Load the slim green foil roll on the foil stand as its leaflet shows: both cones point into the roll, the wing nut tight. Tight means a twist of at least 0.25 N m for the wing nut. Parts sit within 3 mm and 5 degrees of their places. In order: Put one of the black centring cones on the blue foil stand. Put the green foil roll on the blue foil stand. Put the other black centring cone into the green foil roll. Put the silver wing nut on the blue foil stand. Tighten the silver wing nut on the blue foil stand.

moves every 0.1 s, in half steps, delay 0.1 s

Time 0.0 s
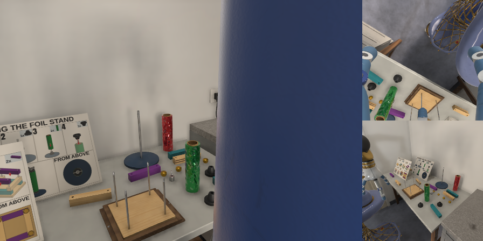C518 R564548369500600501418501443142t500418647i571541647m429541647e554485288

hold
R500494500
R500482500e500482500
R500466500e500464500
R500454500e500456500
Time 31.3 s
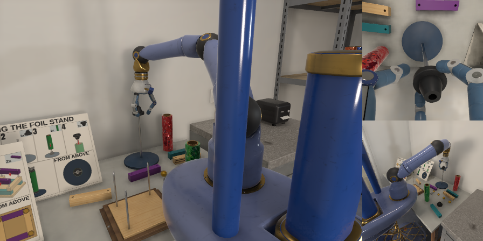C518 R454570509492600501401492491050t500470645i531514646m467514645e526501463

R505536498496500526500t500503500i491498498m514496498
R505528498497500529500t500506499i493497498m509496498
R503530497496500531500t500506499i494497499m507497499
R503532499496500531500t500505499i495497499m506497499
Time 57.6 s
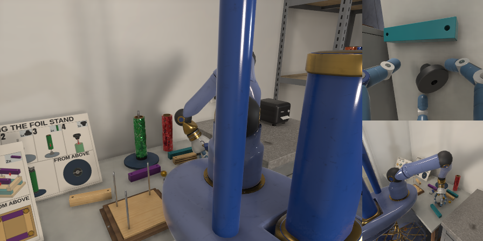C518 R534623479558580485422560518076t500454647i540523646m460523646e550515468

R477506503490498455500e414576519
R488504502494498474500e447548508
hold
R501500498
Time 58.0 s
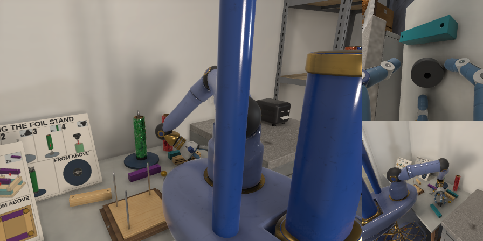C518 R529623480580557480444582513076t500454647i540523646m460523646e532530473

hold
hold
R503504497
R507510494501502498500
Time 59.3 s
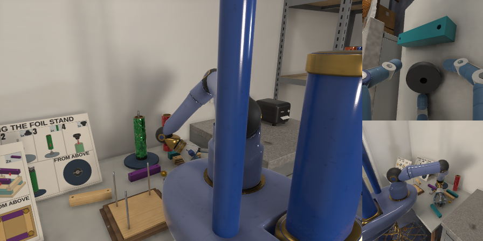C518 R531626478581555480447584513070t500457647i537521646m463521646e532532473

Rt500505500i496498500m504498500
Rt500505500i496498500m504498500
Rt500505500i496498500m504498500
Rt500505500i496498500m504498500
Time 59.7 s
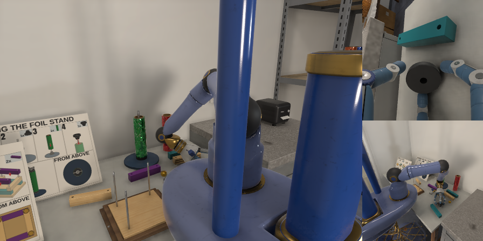C518 R531626478581555480447584513059t500463647i533519646m467519646e532532473

Rt500505500i496498500m504498500
Rt500505500i496498500m504498500
Rt500505500i496497500m504498500
Rt500505498i495497498m505497498
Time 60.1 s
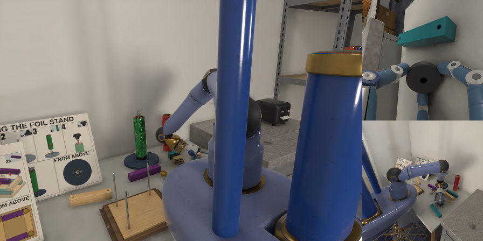C518 R531626478581555480447584513049t500469647i529517647m471517647e532532473

Rt500513495i484491494m516491494
Rt500520491i475485488m525485488
Rt500521491i473484487m527484487
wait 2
R500480500
R499458502
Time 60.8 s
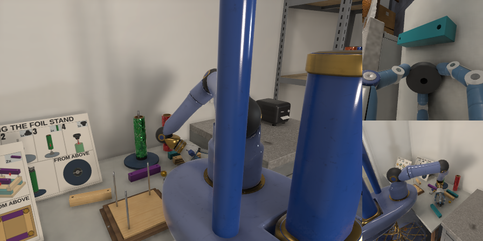C518 R531626478581555480447584513046t500471646i528516646m472516646e532532473

R491444505501500503500
R478438511501500507500
R455432520502500516500
R434428529503498523500
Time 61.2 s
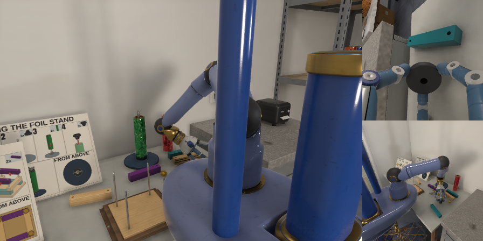C518 R528615479579557480444582514046t500471646i528516646m472516646e534523472

R420424536506498528500
R414422540507498531500
R414422540507498531500
R412420540507498531500
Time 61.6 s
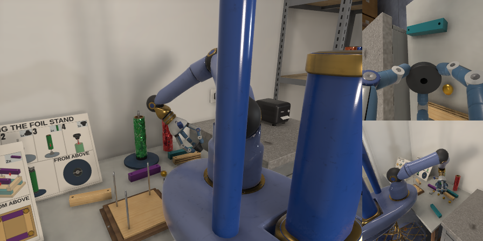C518 R512599487567573484429569516046t500471646i528516646m472516646e534512468

R412420540507498531500
R412420540507498531500
R415422538507498531500
R414422540507498531500
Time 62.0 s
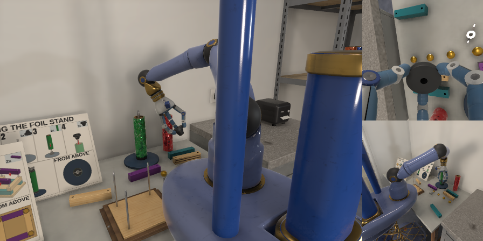C518 R493583495549587489415550517046t500471646i528516646m472516646e531505465

R414422540507498531500
R415422538507498529500
R413420538509498530500
R413422538509498530500
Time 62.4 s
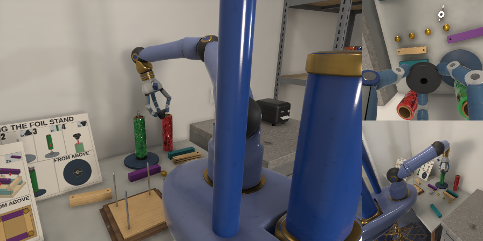C518 R474566503528596493406529518046t500471646i528516646m472516646e525503464

R414434536507498529500
R420452532506498526500
R435476527506498522500
R453496520505500515500
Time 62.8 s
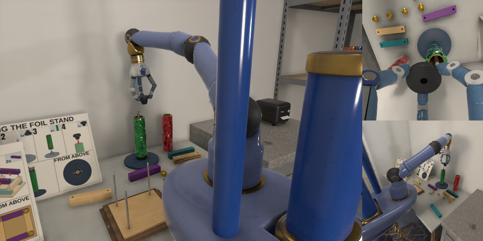C518 R455551511507600498402508517046t500471646i528516646m472516646e512504462

R476504510503502508500
R492504503
R499500502
hold
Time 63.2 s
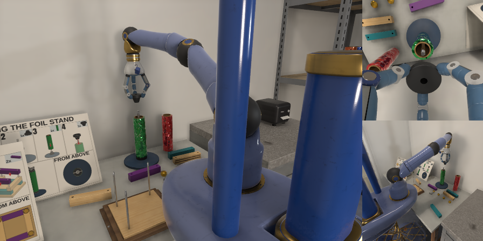C518 R449551513500600500402501518046t500471646i528516646m472516646e508506461

hold
R506508492501500503500
R509518484
R512524481501500503500
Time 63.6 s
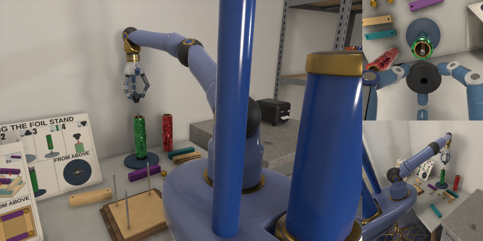C518 R449552513500600500402500518046t500471646i528516646m472516646e510505462

R508526480498500504500
R506524485
R505522493
R501512498
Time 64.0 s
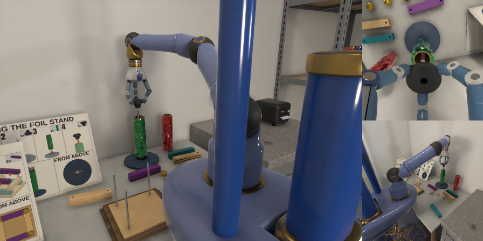C518 R451557509498600501402498518046t500471646i528516646m472516646e518504463

hold
hold
R500500500i473485487
R500504500
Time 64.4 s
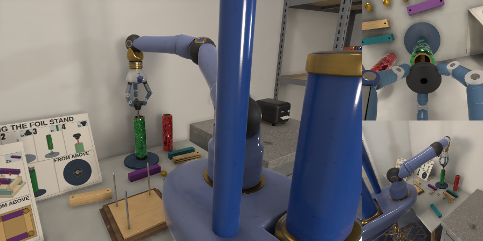C518 R451559509498600500402498518046t500471646i528516646m472516646e519504463

R500506500
R502508501
R500508500
R500508500
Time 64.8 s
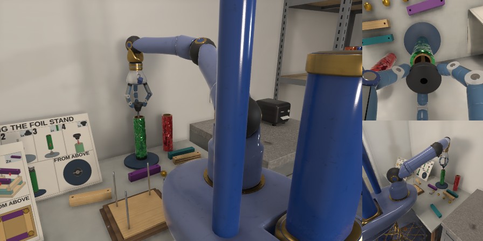C518 R451560509498600500402498518046t500471646i527516646m472516646e519505464

R500506500
R500504500
hold
hold
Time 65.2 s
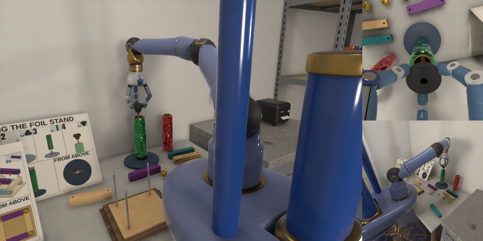C518 R451561509498600500402498518046t500471646i527516646m472516646e519505464

hold
R501512498
R501526498e504500502
R503532499e505504504
R501532498
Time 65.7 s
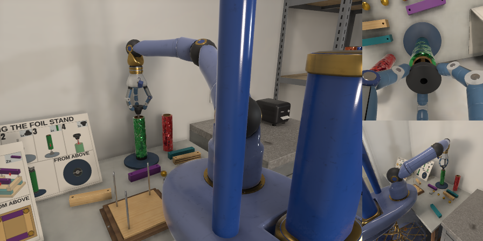C518 R451563509498600500402498518046t500471646i527517646m472516646e520506464

R501532498
R501528498m527486487
R501518498
hold
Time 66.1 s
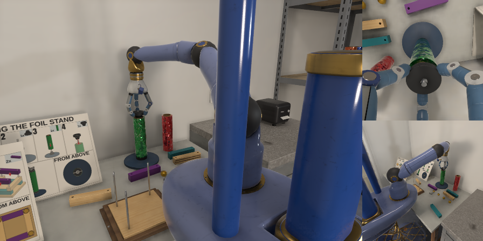C518 R451571509498600501402498518046t500471646i527517646m472516646e521508465

hold
hold
R501502498
R501506498
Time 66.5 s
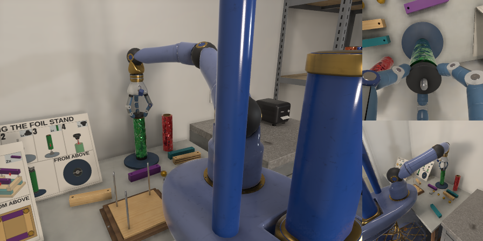C518 R451572509498600500402498518046t500471646i527517646m472516646e521508466

R501510498
R501510498
R500498500
R501498498
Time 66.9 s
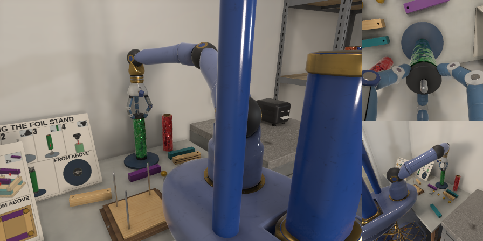C518 R451573509498600500402498518046t500472646i527517646m472516646e521509466

R501500498
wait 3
Rt500518493i476484488m526486488
Rt500509497i488492495m513493495
Rt500499500i499500500m500500501
Ri501501500m499500500
Rt500499500m499501500
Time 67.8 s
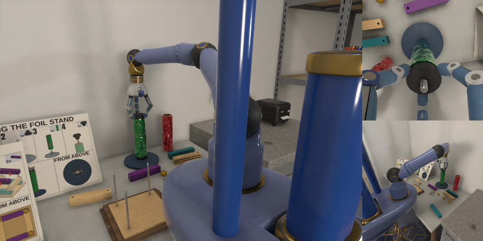C518 R451573509498600500402498518049t500470646i528518646m470517647e521509466

Rt500498500i502501500m499501500
Rt500497500i503501500m498501500
Rt500490500i507503500m494504500
Ri506502500
Rm497502500
hold
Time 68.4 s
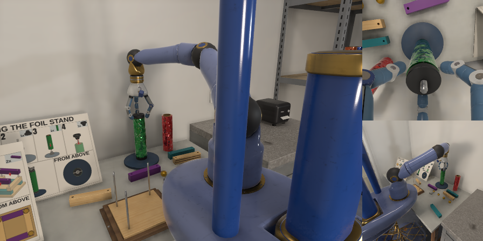C518 R451573509498600500402498518061t500463646i533520646m466520647e521509466

hold
R500496500
R500480500
R500462500
R501440498501498498500
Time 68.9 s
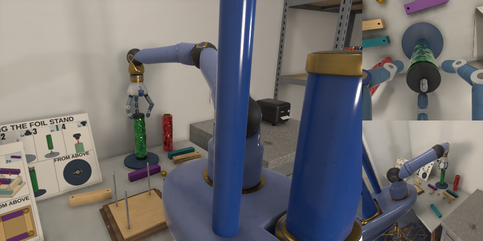C518 R451571509498600500402498518066t500459646i535521646m464521647e521508466

R508428492501496498500t500502500i498499500m502498500
R529440473502484501500t500507500i493496500m507496500
R555464451502472501500t500511500i490494500m510494500
R571498432503460499500t500503500i496497499m505497499
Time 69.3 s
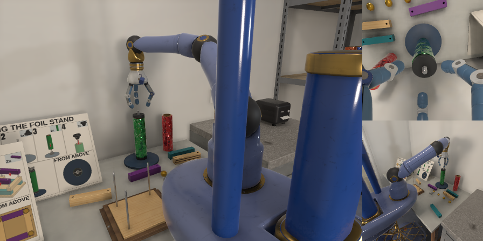C518 R452560508498600501401498515064t500460646i535520646m465520647e524501463

R574530425503450499500t500514496i483490494m518489493
R562566435502448496500t500503500i498498500m503498500
R547592444498448495500t500508498i490494497m510494497
R537606452496448494500t500517494i480488490m520489490
